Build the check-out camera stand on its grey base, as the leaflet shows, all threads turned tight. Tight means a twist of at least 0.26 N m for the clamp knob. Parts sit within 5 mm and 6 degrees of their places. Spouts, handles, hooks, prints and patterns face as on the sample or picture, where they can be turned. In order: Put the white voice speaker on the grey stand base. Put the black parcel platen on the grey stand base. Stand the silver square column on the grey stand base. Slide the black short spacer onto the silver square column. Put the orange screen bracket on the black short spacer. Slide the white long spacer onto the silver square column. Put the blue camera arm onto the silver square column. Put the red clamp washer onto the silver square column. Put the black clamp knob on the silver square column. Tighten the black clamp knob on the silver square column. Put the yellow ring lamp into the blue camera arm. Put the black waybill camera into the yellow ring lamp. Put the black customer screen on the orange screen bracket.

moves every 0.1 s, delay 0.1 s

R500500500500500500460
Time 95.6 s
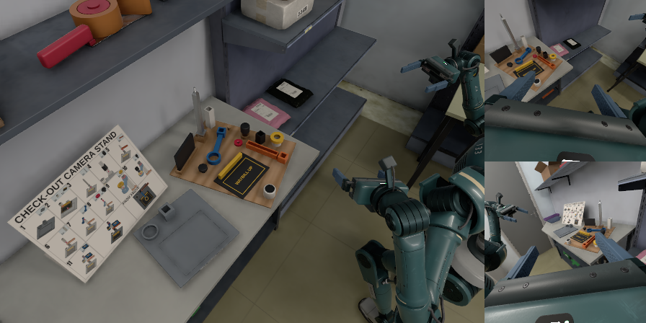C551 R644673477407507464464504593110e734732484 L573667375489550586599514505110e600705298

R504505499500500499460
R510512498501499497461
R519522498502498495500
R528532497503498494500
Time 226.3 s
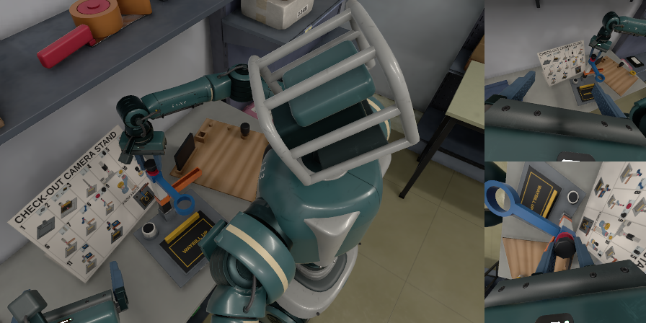C551 R434687398498600500401498512035e500641432 L436626294457550575590514541110e490665233

R500500500499555500500
R500500500499555501500
R500500500500555500500
R500500500500555500500
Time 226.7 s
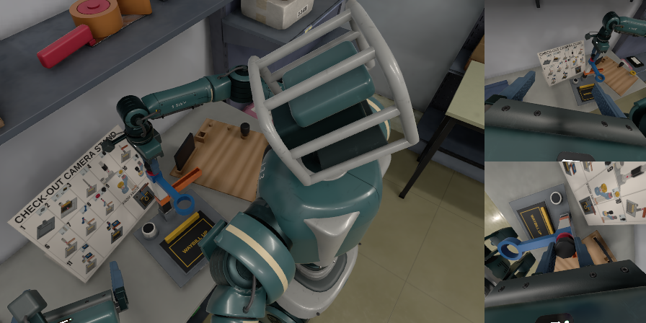C551 R434687398498600500450499586035e500642432 L436626294457550575590514541110e489665233

R500500500500555500500
R500500501500555500500
R500500501500555500500
R500500501500556500500
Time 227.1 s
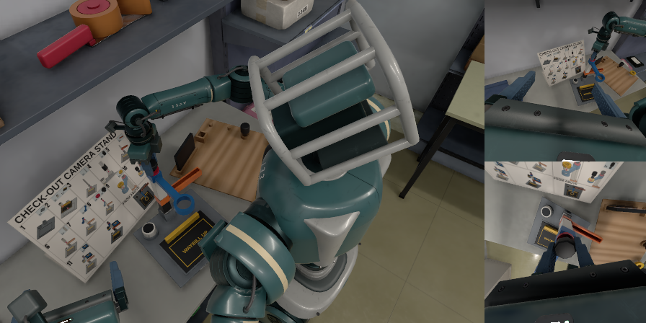C551 R434687398498600500529501596035e500642432 L436626294457550575590514541110e489665233

R500500500500555500500
R500500500500555500500
R500500500500555500500
R500500500500555500500
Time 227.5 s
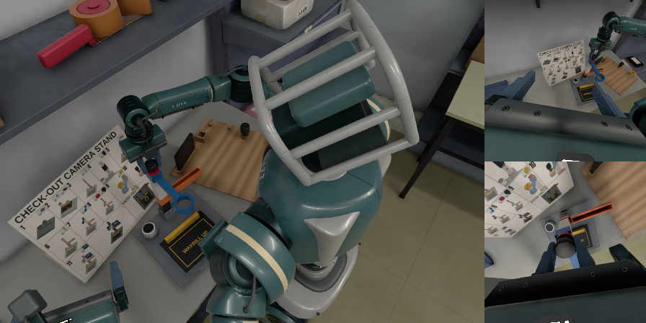C551 R434688398497600499585502552035e500642433 L436626294457550575590514541110e489665233

R501500501499555499500
R501500501499554499500
R501500500499544499500
R501500500500532499500
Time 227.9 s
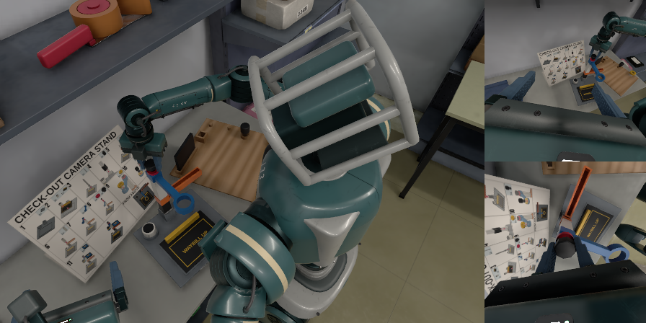C551 R434688398497600499596503473035e500642433 L436626294457550575590514541110e489665233

R501500500500518499500
hold
hold
R501500500500500499512
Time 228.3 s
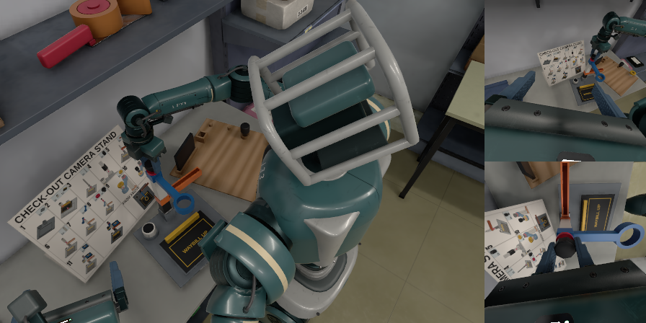C551 R434688398497600500584502446035e500642433 L436626294457550575590514541110e489665233

hold
hold
R500500500500499500500
R499500500500496500500
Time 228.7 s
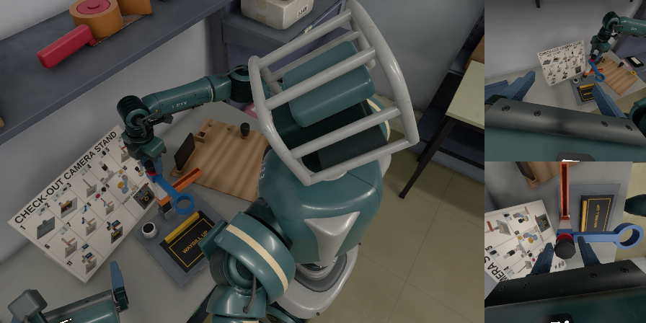C551 R434688398498600500584502445047e500642433 L436626294457550575590514541110e489665233

R499500500500478500500
R500499499500459500500
R500499500501450500500
R500500500501447500500e501503500
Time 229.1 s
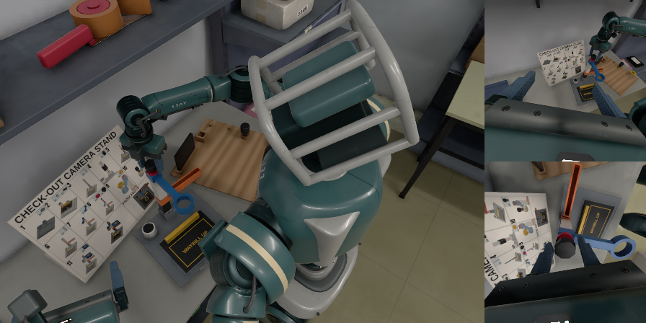C551 R434687398498600499597502474047e500642432 L436626294457550575590514541110e489665233

R500500500501447500500
R500500500501448500500
R500500500501448500500
R500500500501448500500
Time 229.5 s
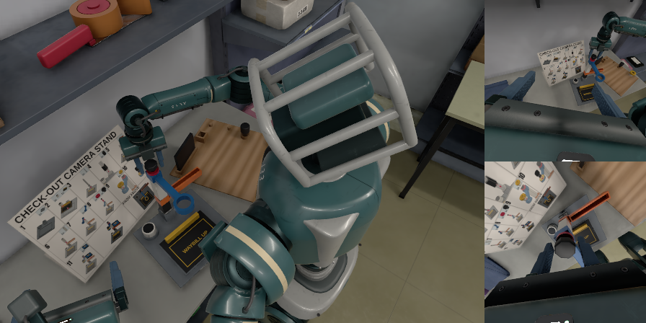C551 R434687398498600500581502559047e500642432 L436626294457550575590514541110e489665233

R500500501501448500500
R500500501501447500500
R500500500500447500500
R500500500500448500500
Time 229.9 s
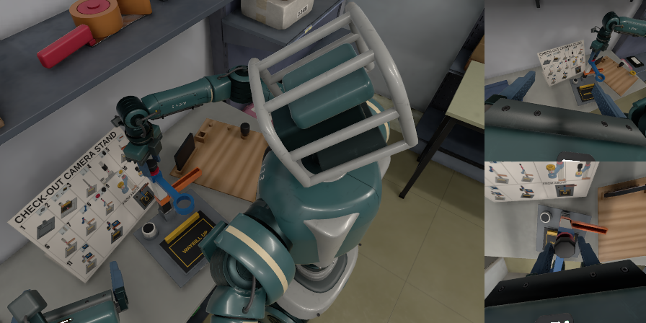C551 R434688398498600501525500597047e500642432 L436626294457550575590514541110e489665233

R500500500501448500500
R500500500501447500500
R500500499501448500500
R500500500501448500500
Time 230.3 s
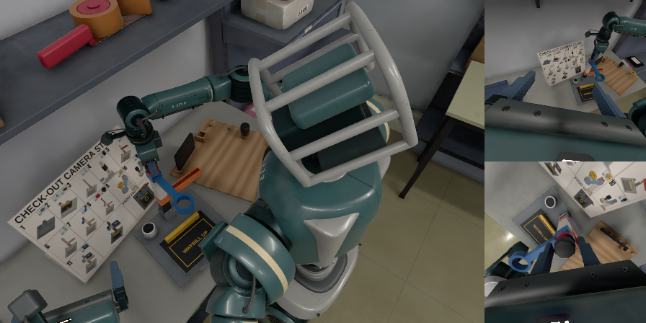C551 R434688398498600500450499586047e500642432 L436626294457550576590514541110e489665233

R500500500500448500500
R500500500500447500500
R500500500501447500500
R500500500501452500500
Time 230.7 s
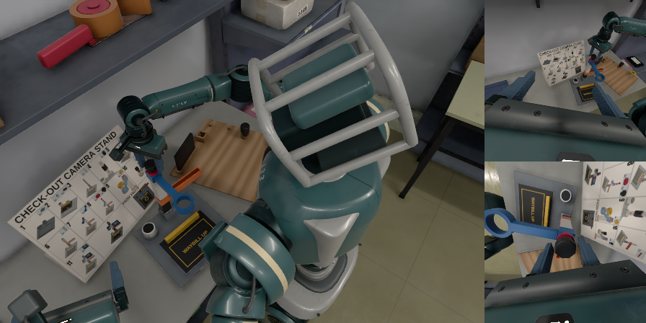C551 R434688398497600500403497525047e500642433 L436626294457550576590514541110e489665233

R500500500501470500500
R500500500500489500500
hold
R500500500500500500477
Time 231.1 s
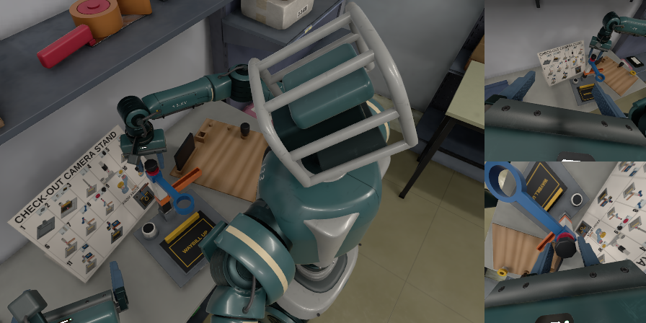C551 R434687398497600500402497479047e500641433 L436626294457550576590514541110e489665233

hold
hold
hold
R500500500500504500500
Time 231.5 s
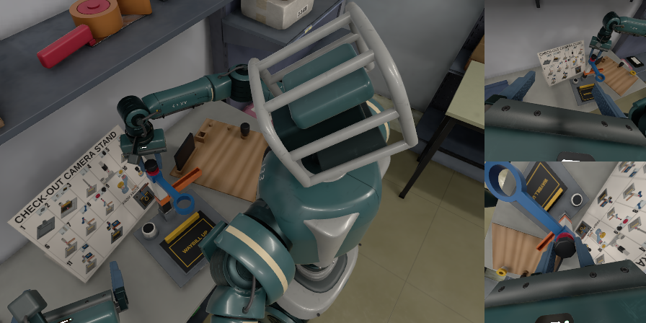C551 R434687398497600500402497479036e500641433 L436626294457550576590514541110e489665233

R500500500499522500500
R500500500499542500500
R500500500499550500500
R500500500499552500500
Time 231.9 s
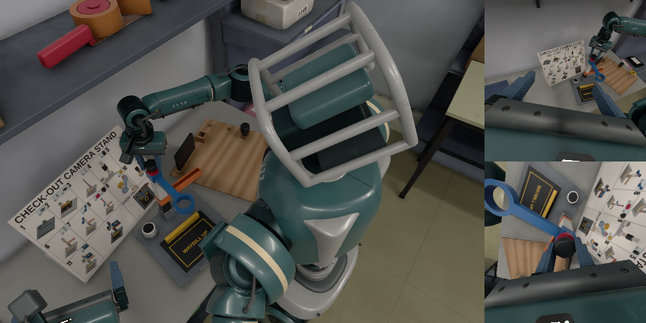C551 R434688398497600500401497511036e500641433 L436626294457550575590514541110e489665233

R500500500499553500500
R500500500499553500500
R500500500499552500500e501504501
R500500500499553500500
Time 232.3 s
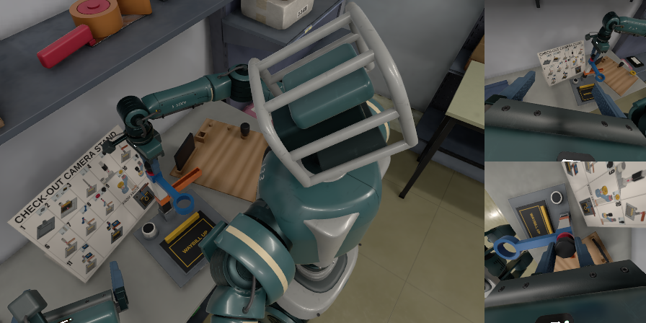C551 R434688398498600500445499583036e500642432 L436626294457550575590514541110e489665233

R500500500499553500500
R500500500499552500500
R500500500499552500500
R500500500499553500500
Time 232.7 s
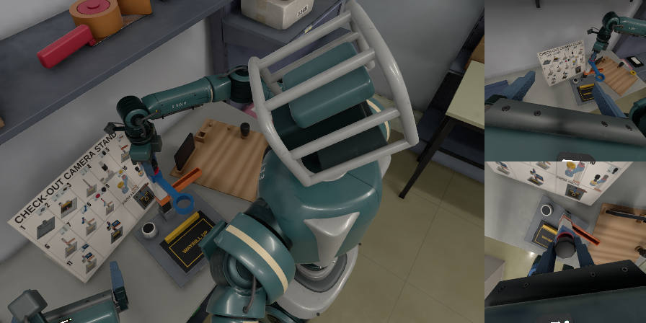C551 R434688398498600500510500599036e500642432 L436626294457550576590514541110e489665233

R500500500499553500500
R500500500500550500500
R500500500500539500500
R500500501500525500500
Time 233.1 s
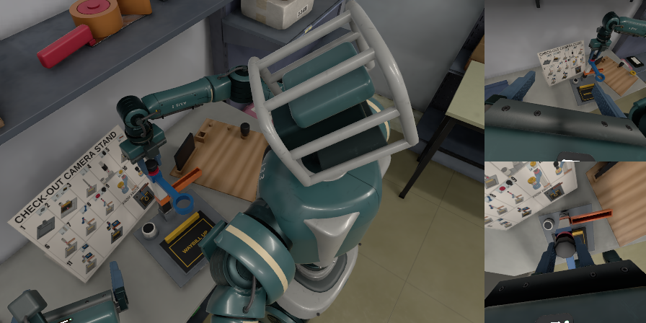C551 R434688398498600500576502565036e500642432 L436626294457550575590514541110e489665233

R500500501500512500500
hold
hold
R501500500500524500500
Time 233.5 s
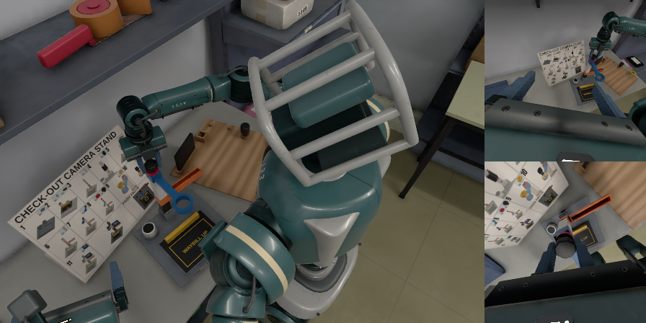C551 R434688398498600499588502547036e500642432 L436626294457550575590514541110e489665233

R501500500500544500500
R500500500500537500500
R500500501500521500500
R501500501500511500500
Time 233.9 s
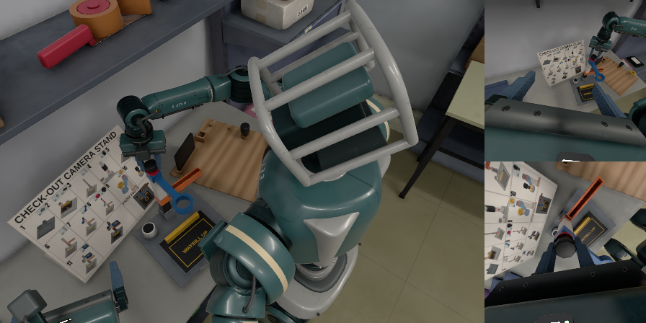C551 R434688398498600499600502508036e500642432 L436626294457550575590514541110e489665233

hold
hold
R501500500501503500523
hold
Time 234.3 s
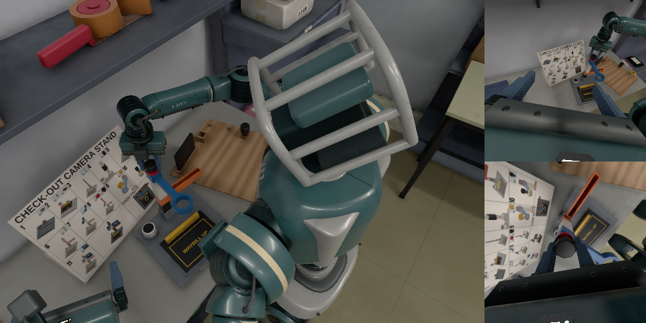C551 R434688398498600499600502501036e500642433 L435626294457550575590514541110e489665233

hold
hold
R499498500
R500491500
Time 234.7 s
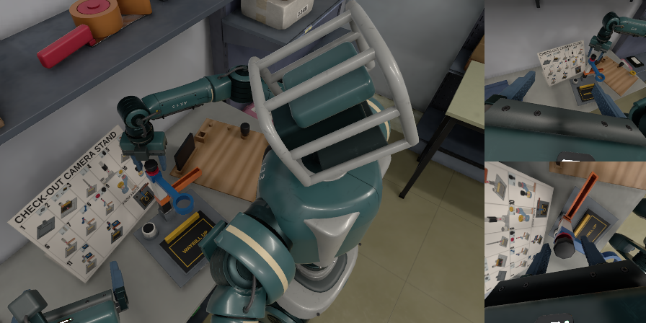C551 R434688398498600500600502499059e500642433 L436626294457550576590514541110e489665233

R500484501
R500485505501500500500
R501490511503500500500
R506497524507501500500
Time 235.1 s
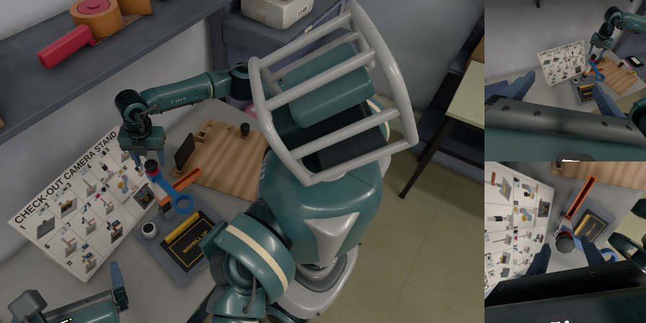C551 R434683399498600501600502499059e500639432 L436626294457550576590514541110e489665233

R513504537509501499500
R521510544509500499500
R526514545508500500500e523507535
R530517543507500500500e527510536
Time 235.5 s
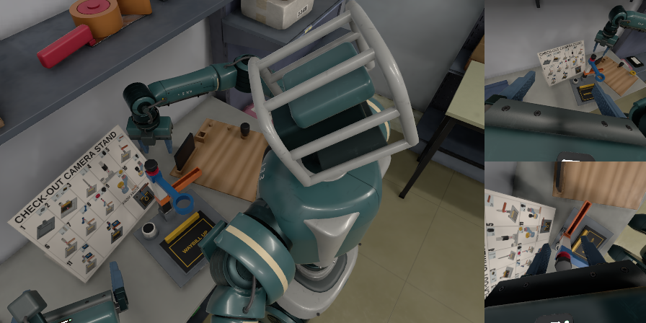C551 R439684413498599512600502499059e505638441 L436626294457550576590514541110e489665233

R532518540505500499500
R533519539504500499500
R534520538504500500500
R535520537504500500500
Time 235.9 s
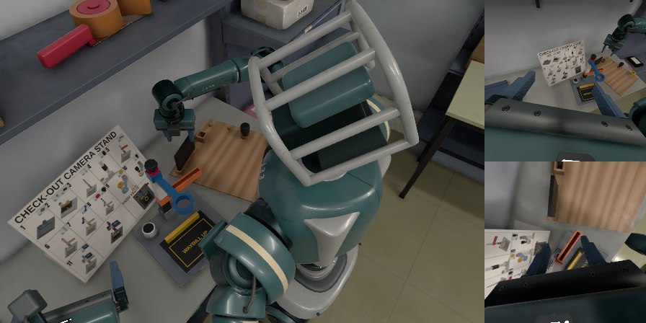C551 R455693433498598521600502499059e522643459 L436626294457550576590514541110e489665233

R535521535503501499521
R535521534502501499500
R537522533502500499500
R538522532503500500500
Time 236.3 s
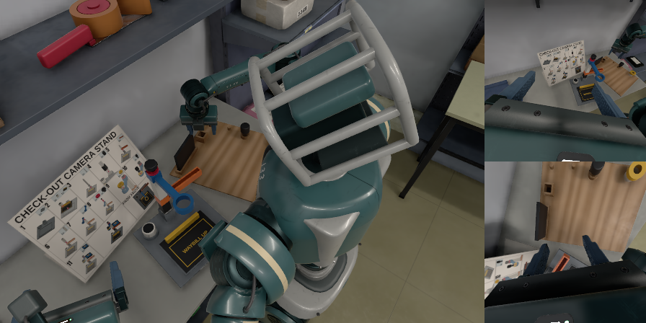C551 R471702448499597525600502498074e539647469 L436626294457550576590514541110e489665233

R540522530503500500500
R540522528502500499500
R541523527502500499500
R542523524502500500500
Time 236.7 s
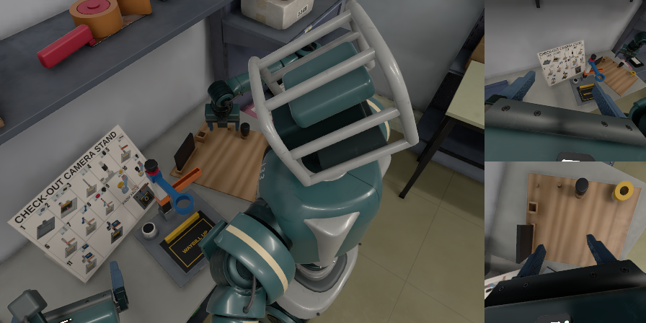C551 R486710459499596529600501498080e554650474 L436626294457550576590514541110e489665233

R543523522502500500500e546503503
R544523521e545500500
R545524520501500499500
R546524517502500500500
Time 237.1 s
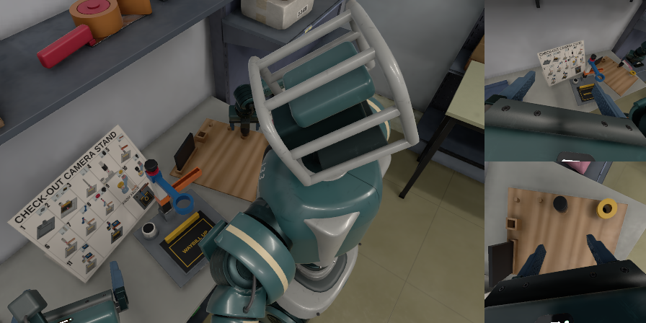C551 R505721469499595531600502498080e574652475 L436626294457550576590514541110e489665233

R546524515
R545523513501500500500
R543522511501500499500
R533517508
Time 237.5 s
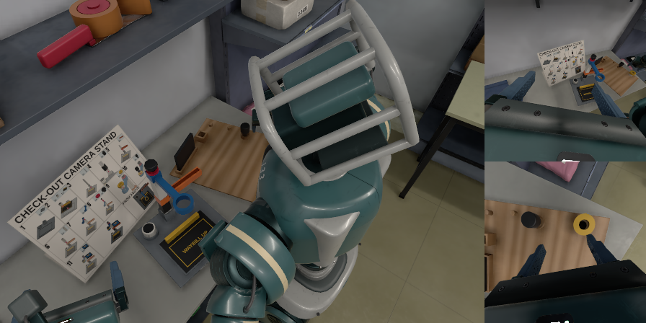C551 R525731476499594533600502498080e593653471 L436626294457550576590514541110e489665233

R523512505
R511505503
hold
R499500500
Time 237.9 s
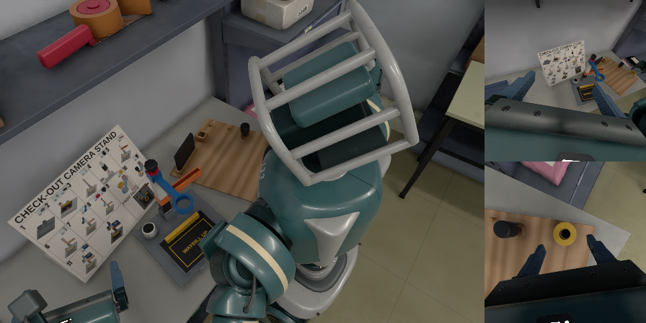C551 R536737478500594534600501498080e602652468 L436626294457550576590514541110e489665233

hold
R500500500
hold
R500504501
R499512504
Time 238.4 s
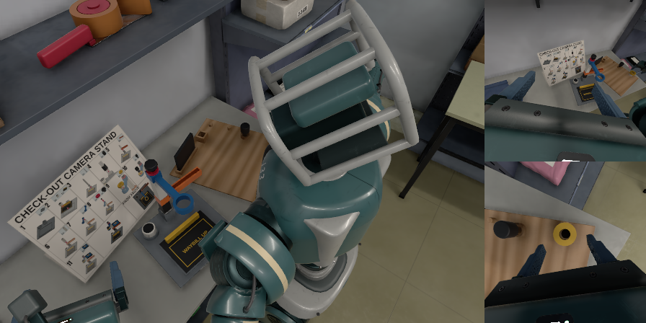C551 R536736478500594534600501498080e602652468 L436626294457550575590514541110e489665233

R499520507
R500525509
R500524508
R500518506
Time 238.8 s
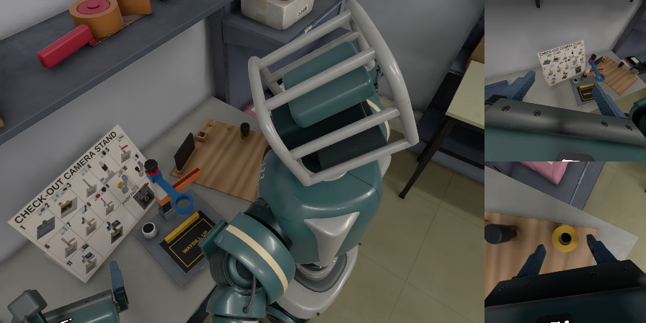C551 R535746481500594534600501498080e598656469 L436626294457550575590514541110e489665233

R500510504
R500504501
hold
hold
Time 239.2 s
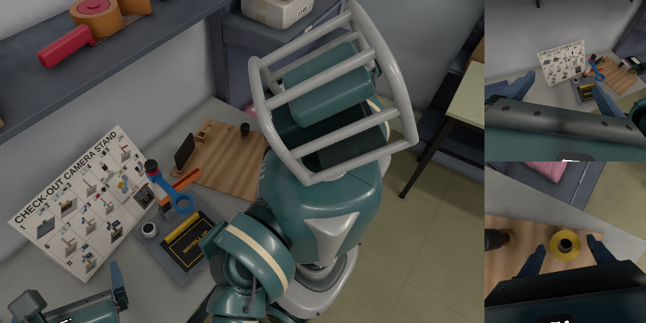C551 R535750483500594534600501498080e597657470 L436626294457550575590514541110e489665233

R500500500500500500469
hold
hold
hold
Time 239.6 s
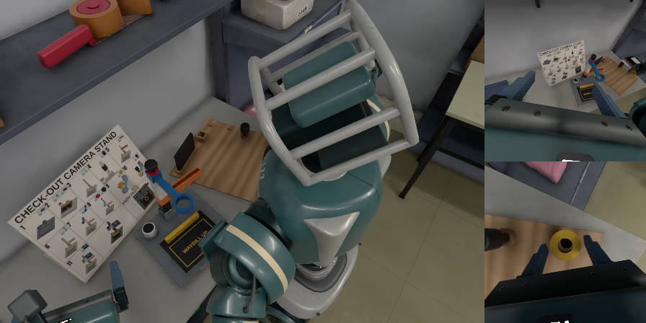C551 R535750483500594534600501498065e597657470 L436626294457550575590514541110e489665233

hold
hold
R500495500
R500486500
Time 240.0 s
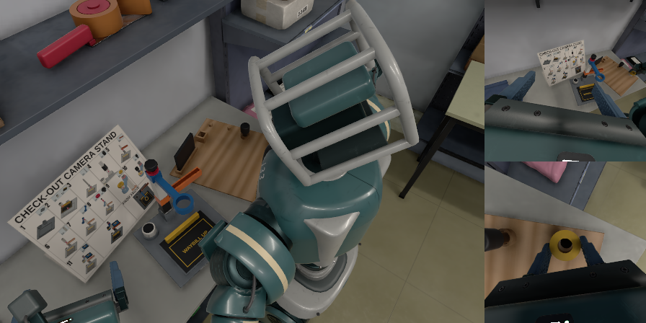C551 R535749483500594534600501498055e597656469 L436626294457550575590514541110e489665233

R496478498501499500500
R490473493500497500500e503492500
R483470486500495500500e498493502
R476468479500492500500e490495504
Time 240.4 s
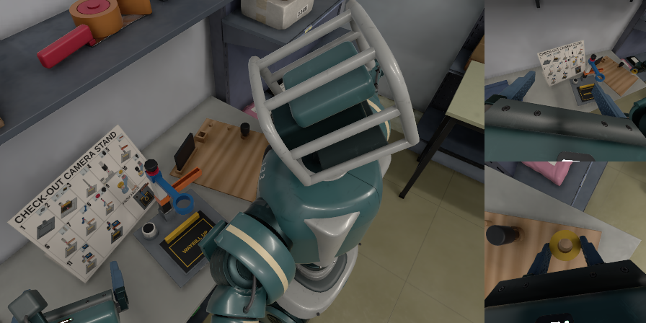C551 R533741481499594534600501500055e599654469 L436626294457550575590514541110e489665233

R471467473500490500500e484494507
R469466471500490500500e478495508
R470466471500489500500
R470467470500489500500
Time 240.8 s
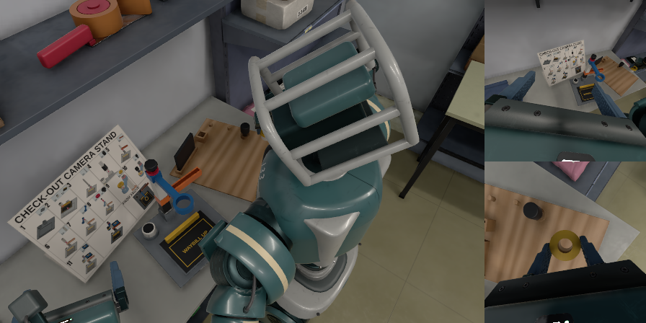C551 R522727470494594534599501514055e592652472 L436626294457550575590514541110e489665233

R471468468500489500500
R471469467500488500500
R471469465500487500500
R472470464500487500500e459488503
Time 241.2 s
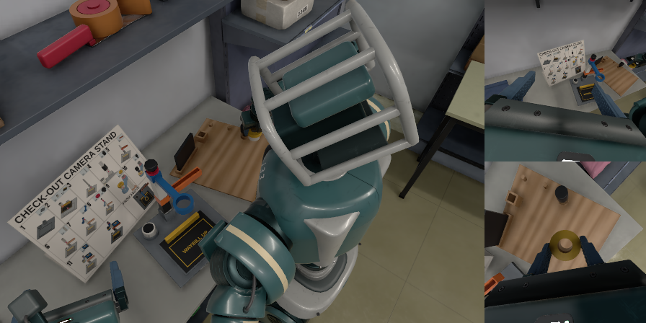C551 R509712457488594533595501531055e579650475 L436626294457550575590514541110e489665233

R473471462500487500500e456486501
R475473461500486500500e457487497
R476475458500485500500e455488494
R477477457500485501500e456486491
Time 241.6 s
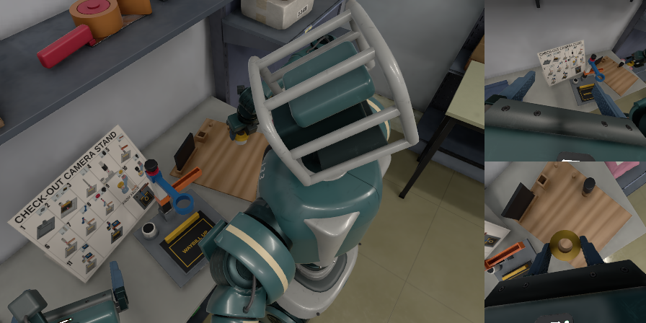C551 R497700440482594530587500550055e561644475 L436626294457550575590514541110e489665233

R477479455500485501500
R477481454500485500500
R476483454500485500500
R475486453500484500500
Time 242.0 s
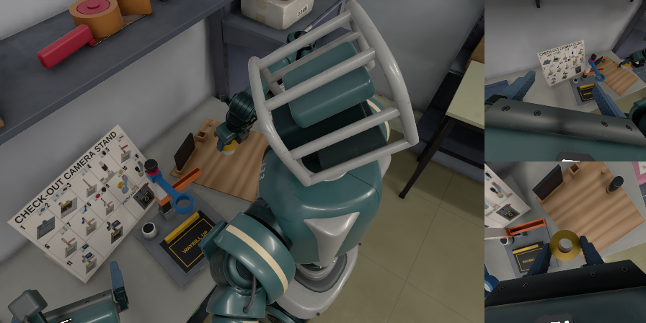C551 R487690421475593526573500568055e540639469 L436626294457550575590514541110e489665233

R474488453500484500500
R474490453499485501500
R473492454499486501500
R472494454500486500500
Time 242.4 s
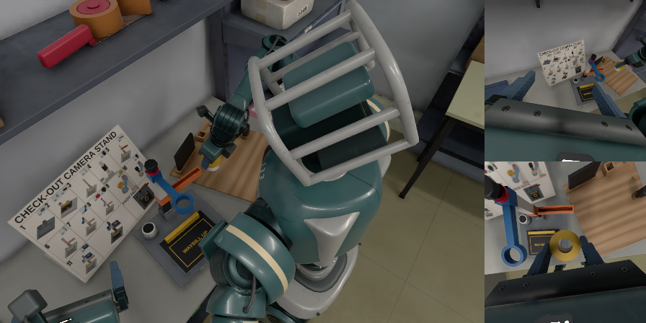C551 R476685400470593520555500583055e521636458 L436626294457550575590514541110e489665233

R471495454500485500500e469494466
R472496455500486501500
R476497463500488501500
R482499473499491501500
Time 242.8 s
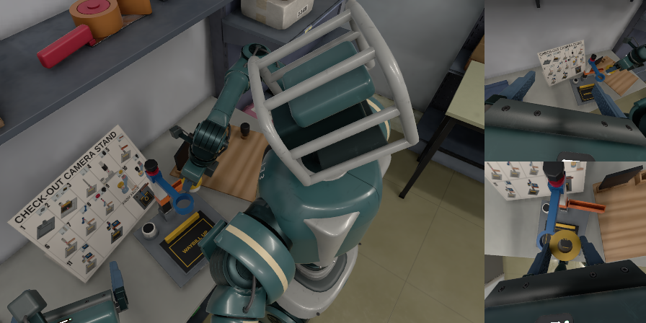C551 R463683380467593513536500593055e507633443 L436626294457550575590514541110e489665233

R489499485499495501500
R496500494
R499500499
hold
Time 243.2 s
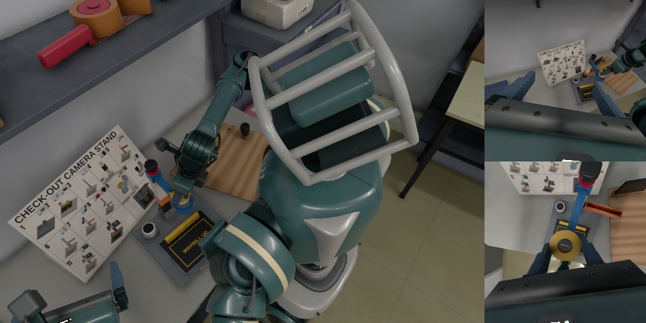C551 R458682373465593510528500596055e503634436 L436626294457550575590514541110e489665233

hold
R501502501500499500500
R501504501500498499500
R501509501
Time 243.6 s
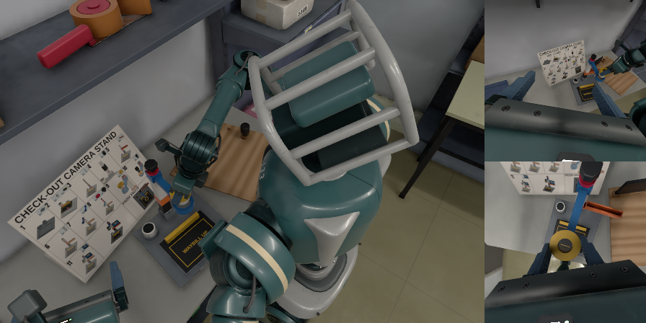C551 R458683373465593509526500596055e503634437 L436626294457550575590514541110e489665233

R500512500
R500511500
R500509500
hold
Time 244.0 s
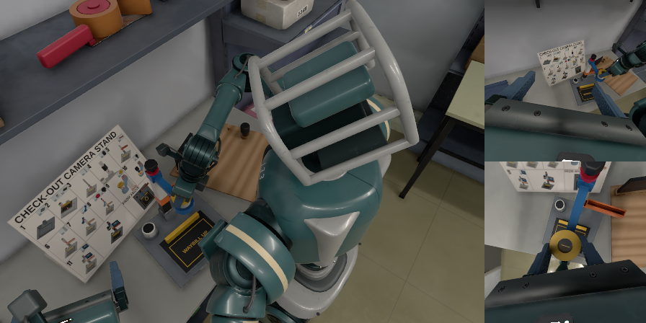C551 R458688373466593509526500596055e503637437 L436626294457550575590514541110e489665233

hold
R500500500
hold
R500501500
R500506500
R500512500
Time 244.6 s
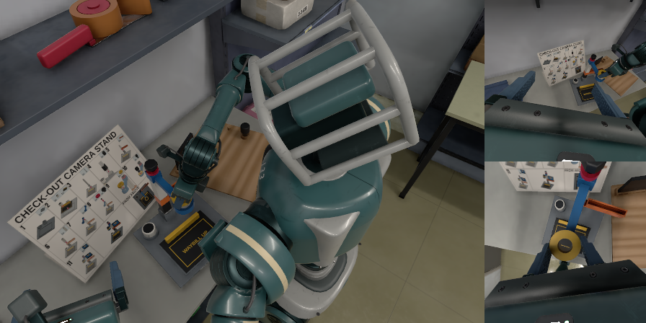C551 R458689373466593509526500596055e503637437 L436626294457550575590514541110e489665233

R500513500
R500510500
R500506500
R500502500500500500525
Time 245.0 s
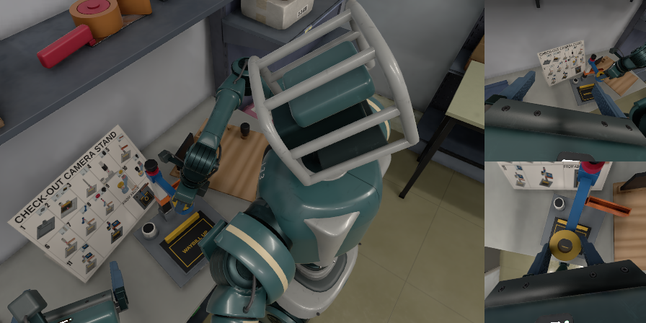C551 R458694373466593509526500596055e503639437 L436626294457550575590514541110e489665233

hold
hold
hold
hold
